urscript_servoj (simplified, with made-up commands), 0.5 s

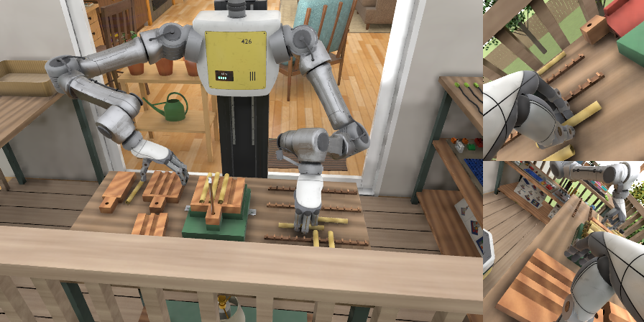R joints 53 71 -58 123 102 -53 -35, 521 -194 868, 0 4 -100, 2 100 4, 104, tips 8 -16 130, 25 118 132, 6 118 132, -11 119 128. L joints 32 32 -27 108 25 -91 40, 669 229 837, -5 0 -100, -100 2 5, 9, tips 16 -37 134, 25 -62 135, 7 -62 135, -11 -43 68. Torso joints 670. Base. Camera 1417 153 1574, -81 -9 -57, -9 100 -3
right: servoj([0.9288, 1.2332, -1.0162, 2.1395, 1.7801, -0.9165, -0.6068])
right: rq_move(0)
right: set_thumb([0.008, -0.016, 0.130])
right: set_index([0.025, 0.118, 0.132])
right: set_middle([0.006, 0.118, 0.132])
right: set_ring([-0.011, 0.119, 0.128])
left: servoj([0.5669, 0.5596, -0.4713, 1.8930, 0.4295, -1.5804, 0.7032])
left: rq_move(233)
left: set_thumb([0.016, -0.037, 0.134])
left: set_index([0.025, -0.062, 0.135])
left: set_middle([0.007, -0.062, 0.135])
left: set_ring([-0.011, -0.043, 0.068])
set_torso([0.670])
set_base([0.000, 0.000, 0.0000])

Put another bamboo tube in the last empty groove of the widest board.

right: servoj([0.9288, 1.2338, -1.0160, 2.1403, 1.7800, -0.9162, -0.6065])
right: set_index([0.025, 0.118, 0.131])
right: set_middle([0.006, 0.119, 0.132])
right: set_ring([-0.012, 0.119, 0.128])
left: servoj([0.6052, 0.5738, -0.4560, 1.9405, 0.5005, -1.6267, 0.6594])
left: rq_move(255)
left: set_thumb([0.017, -0.046, 0.132])
left: set_index([0.025, -0.057, 0.134])
left: set_middle([0.006, -0.057, 0.134])
left: set_ring([-0.011, -0.045, 0.063])
set_base([0.000, 0.000, 0.0002])
